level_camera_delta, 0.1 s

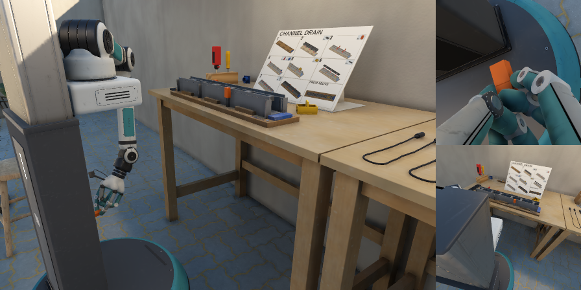R -493 655 1032, -38 75 -54, 43 66 61, 18, tips 0 29 98, 14 -2 148, 6 -9 116, -6 -10 115, -18 -4 150. Base. Camera 1100, 0 34 94, 100 1 0

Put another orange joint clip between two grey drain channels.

R500482500500500500499t500499501i492500497m491499492r509499492l507501497 B500500500
